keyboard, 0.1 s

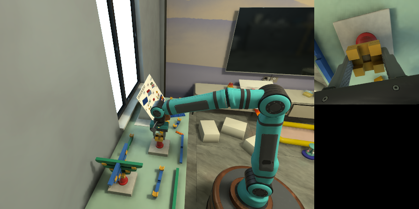R 3 793 793, 0 100 0, -98 0 18, 51. Camera 1639, -1 56 83, 100 2 0

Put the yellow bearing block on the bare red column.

> d1 z15
